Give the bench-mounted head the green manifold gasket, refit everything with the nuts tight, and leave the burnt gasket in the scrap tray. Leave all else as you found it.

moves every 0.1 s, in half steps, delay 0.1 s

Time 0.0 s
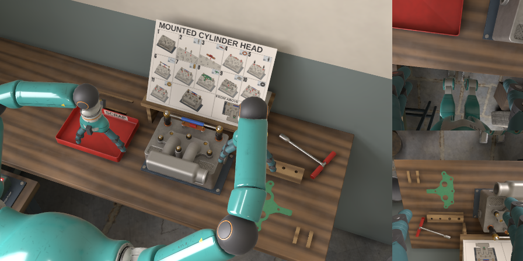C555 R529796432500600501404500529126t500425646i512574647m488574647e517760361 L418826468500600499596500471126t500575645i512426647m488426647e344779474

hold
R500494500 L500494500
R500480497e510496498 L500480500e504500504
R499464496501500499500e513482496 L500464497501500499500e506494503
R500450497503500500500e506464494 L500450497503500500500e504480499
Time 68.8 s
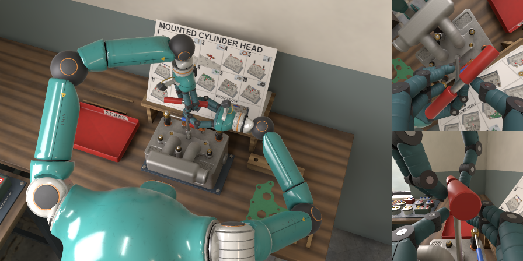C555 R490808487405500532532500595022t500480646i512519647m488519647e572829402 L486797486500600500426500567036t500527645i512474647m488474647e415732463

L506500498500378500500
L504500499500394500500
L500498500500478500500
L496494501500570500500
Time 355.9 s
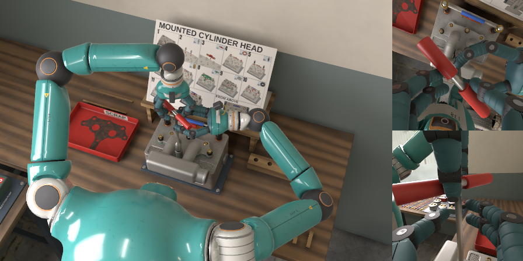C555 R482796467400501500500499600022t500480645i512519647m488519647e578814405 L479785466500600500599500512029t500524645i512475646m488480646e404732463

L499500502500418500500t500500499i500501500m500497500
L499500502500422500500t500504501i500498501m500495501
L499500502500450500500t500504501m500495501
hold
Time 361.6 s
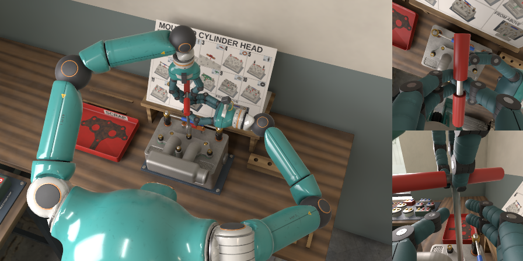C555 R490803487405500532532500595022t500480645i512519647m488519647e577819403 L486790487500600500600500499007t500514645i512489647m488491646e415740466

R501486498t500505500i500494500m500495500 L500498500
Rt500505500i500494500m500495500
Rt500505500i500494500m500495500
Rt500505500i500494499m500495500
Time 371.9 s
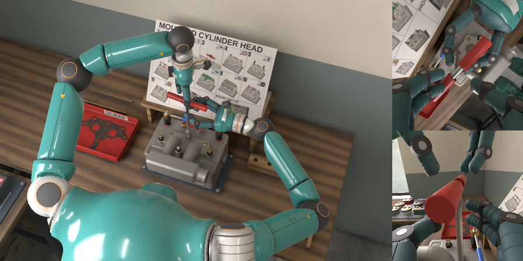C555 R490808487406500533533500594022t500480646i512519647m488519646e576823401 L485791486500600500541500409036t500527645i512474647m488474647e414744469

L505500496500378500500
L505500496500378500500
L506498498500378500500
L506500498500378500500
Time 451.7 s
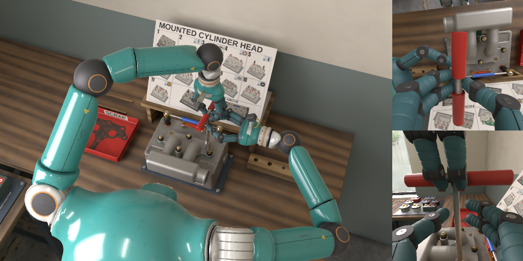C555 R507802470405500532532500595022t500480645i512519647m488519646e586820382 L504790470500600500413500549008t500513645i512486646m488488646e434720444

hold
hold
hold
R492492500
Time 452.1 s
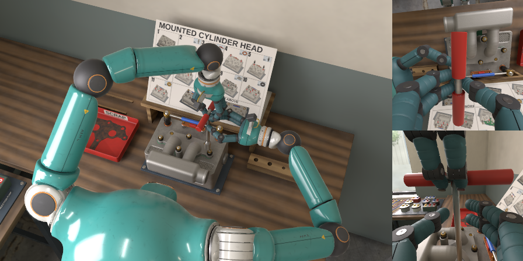C555 R507803470405500532532500595022t500480645i512519647m488519646e586820382 L504791470500600500413500549008t500513645i512486646m488488646e434720444

R486486502
R490488501
hold
hold
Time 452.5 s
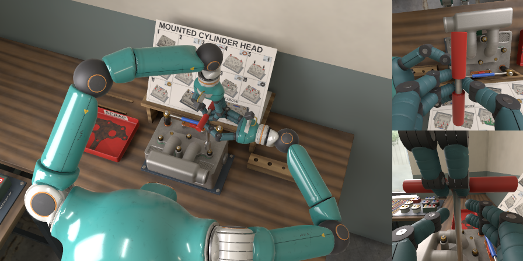C555 R505801470405500532532500595022t500480645i512519647m488519646e586819384 L504791470500600500413500549008t500513645i512486646m488488646e434720444

hold
Rt500505500i500494500m500495500
hold
hold
Rt500505500i500494499m500495500
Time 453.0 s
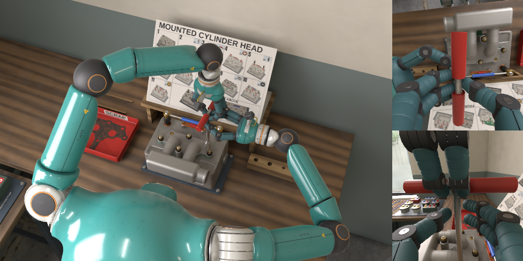C555 R505801470405500532532500595013t500484645i512514647m488515646e586819384 L504790470500600500413500549008t500513645i512486646m488488646e434720444

Rt500505500i500494499m500495500
Rm500495500
Rt500499500i500500499m500495500
Rt500503499i500497499m500498499
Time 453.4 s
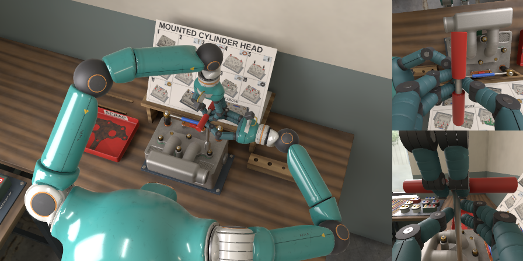C555 R505801470405500532532500595007t500487646i512511647m488511647e586819384 L504791470500600500413500549008t500513645i512486646m488488646e434720444

Rt500510496i500493497m500494497
Rt500516493i500488496m500491496
Rt500516492i500488495m500489495
Ri500487495m500488495
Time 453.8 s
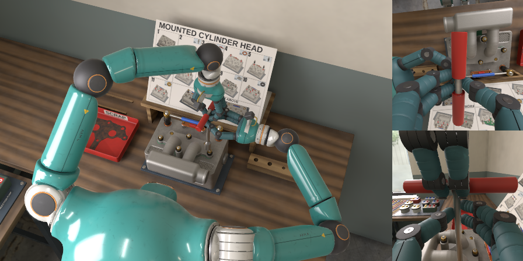C555 R505801470405500532532500595005t500489645i512510646m488510646e586819384 L504790470500600500413500549008t500513645i512486646m488488646e434720444

Rt500515493
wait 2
L500500500t500493498i500507498m500506498
Lt500501500i500501500m500501500
Lt500501500i500498500m500498500
Lt500502500i500497500m500497500
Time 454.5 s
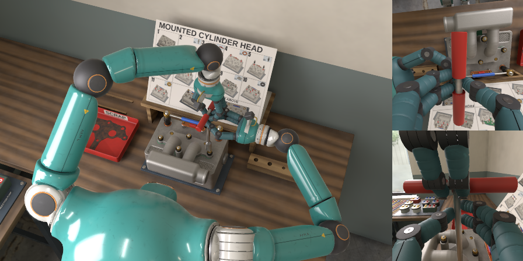C555 R505801470405500532532500595004t500489645i512510647m488510646e586819384 L504791470500600500413500549011t500515646i512486647m488488646e434720444

Lt500503500i500496500m500496500
Lt500508500i500492500m500491500
Lt500511500i500490500m500489500
Li500492500
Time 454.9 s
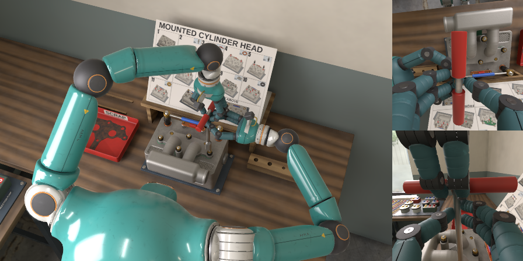C555 R505801470405500532532500595004t500489645i512510646m488510646e586819384 L504790470500600500413500549025t500521646i512479647m488480646e434720444

Lm500494500
hold
Lt500501500
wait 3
R502498499500504500500 L502500499500504500500
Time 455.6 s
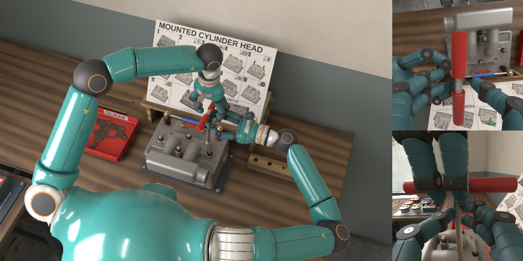C555 R505801470405500532532500595004t500489645i512510646m488510646e586819384 L504791470500600500413500549036t500527646i512474647m488474647e434720444

R506498498500508500500 L506500498500508500500
R505500496
hold
hold
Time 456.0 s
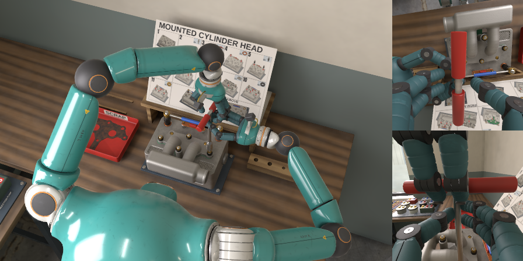C555 R506801470407500536536500593004t500489645i512510646m488510646e587819382 L504791470500600500415500552036t500527646i512474647m488474647e435721444

hold
R500504500501502502500 L505490505500530500500
R500510500 L510486507500552500500
R500508500500502500500 L508504506500538500500
R501504502 L503524503
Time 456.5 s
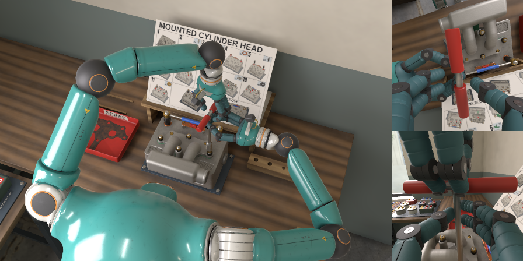C555 R506802470407499537537500593004t500489645i512510646m488510646e586820381 L506789471500600500429500570036t500527646i512474647m488474647e435723446

R500504500 L500524500
R500508500 L498516501500500500500
R500510500 L500510500
R500510500 L500510500
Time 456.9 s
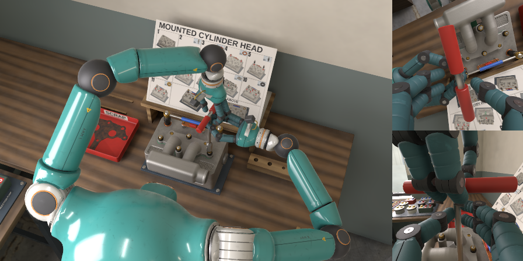C555 R506804470407500537537500593004t500489645i512510646m488510646e586821380 L506793472500600500431500572036t500527646i512474647m488474647e436724447

R500508500 L500510500
R500508500 L498510501
R500510500 L500512500
R499516498 L500514500
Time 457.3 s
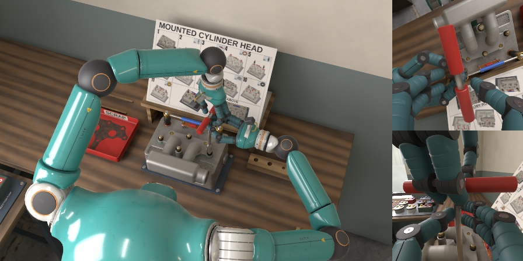C555 R506805470407500537537500593004t500489645i512510646m488510646e585822380 L506796471500600500431500572036t500527646i512474647m488474647e436725447

R500516500 L500510500
R500514500
hold
hold
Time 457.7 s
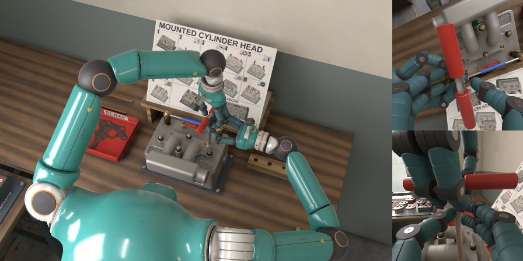C555 R506806470407499537537500593004t500489645i512510647m488510646e585822380 L506797471500600500431500572036t500527646i512474647m488474647e436725448

R502510499
hold
R502504499 L500496500
R500496500 L500488500
R500490500 L502480499
R500482500 L502478499
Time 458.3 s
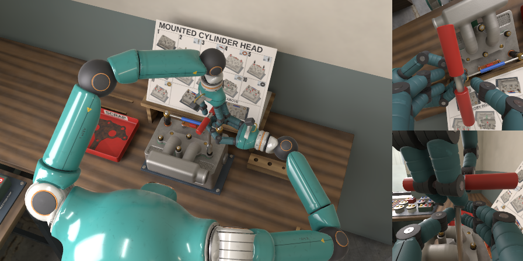C555 R506806470407500537537500593004t500489645i512510647m488510646e586822380 L506795471500600500431500572036t500527646i512474647m488474647e436725447

R500480500 L500484500
hold
hold
hold
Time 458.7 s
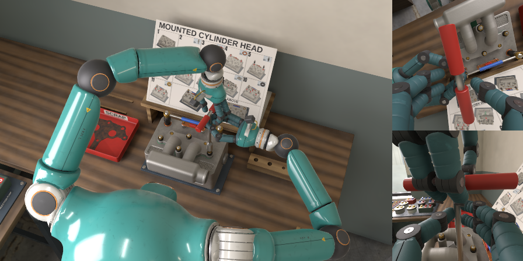C555 R506803470407500537537500593004t500489645i512510647m488510646e586821381 L506793472500600500431500572036t500527646i512474647m488474647e435724447

hold
R499502498500496500500 L499482498
R499502498500494500500 L498470499
L498488501
R500502500500498500500 L500518500
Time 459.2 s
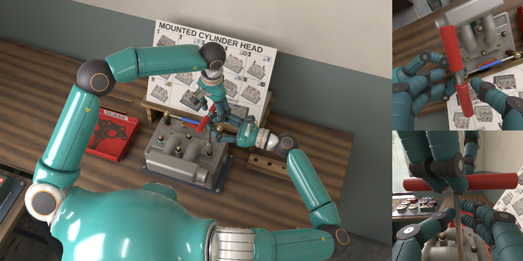C555 R506803470406500535535500594004t500489645i512510647m488510646e586821382 L505789471500600500431500572036t500527646i512474647m488474647e435723446

R500506500 L500526500
R500508500e501498498 L500518500
R500510500 L500512500
R500508500 L500510500
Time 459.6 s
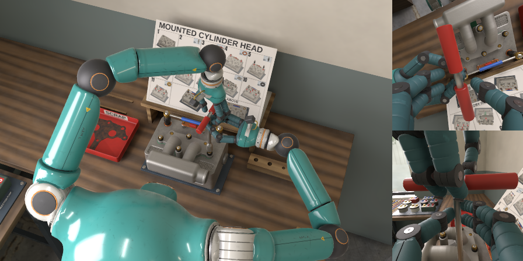C555 R506805470406500534534500594004t500489645i512510647m488510646e586821381 L505793471500600500431500572036t500527646i512474647m488474647e435724447

R500510500 L500510500
R500510500 L500510500
R500512500 L500512500
R500514500 L500514500
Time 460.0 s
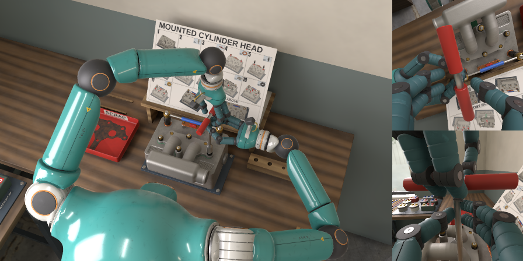C555 R506807470406500534534500594004t500489645i512510647m488510646e585822381 L505796471500600500431500572036t500527646i512474647m488474647e435725448

L500510500
Rt500514494i500487494m500487494
hold
hold
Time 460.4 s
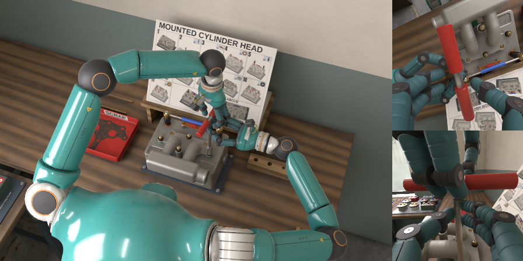C555 R506808470406500534534500594004t500489645i512510647m488510646e585823381 L505797471500600500431500572036t500527646i512474647m488474647e435725448

R504500499t500511496i500490496m500491496
R506500498t500504499i500497499m500497499
Rt500499500i500501500m500501500
Rt500498499i500503500m500503500 L500502500500508500500
